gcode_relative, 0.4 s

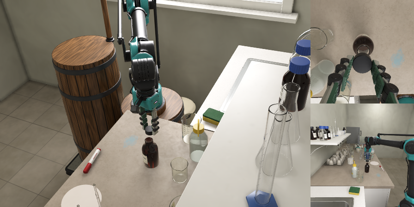R 506 -539 186, 0 0 -100, -97 25 0, 37. Camera 1025 -1399 1055, -39 69 -60, 89 44 -7

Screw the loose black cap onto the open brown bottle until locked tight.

G91 G1 X-3.1 Y-9.7 Z-29.3 A0.0 B0.0 C0.0 S28.1
